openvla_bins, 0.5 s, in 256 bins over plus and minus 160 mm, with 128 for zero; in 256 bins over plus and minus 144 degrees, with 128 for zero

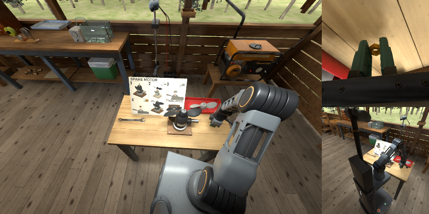R 382 125 786, 0 59 80, -42 73 -54, 17. Base. Head 17 53. Camera 752, 0 -60 -80

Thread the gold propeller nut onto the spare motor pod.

112 67 54 128 116 112 32 128 128 128 128 128
